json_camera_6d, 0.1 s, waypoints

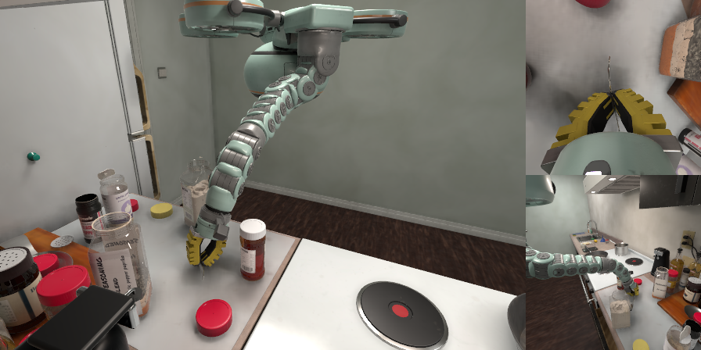R -143 190 623, -34 94 10, -82 -25 -51, 1. Camera 450, 2 -92 -39
{"arm": {"position": [-0.143, 0.190, 0.623], "rotation": [0.454, 0.253, -0.854, -0.823, -0.247, -0.511], "gripper": 0.001}}

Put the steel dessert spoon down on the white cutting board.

{"arm": {"position": [-0.142, 0.192, 0.624], "rotation": [0.453, 0.255, -0.854, -0.820, -0.256, -0.511], "gripper": 0.000}}
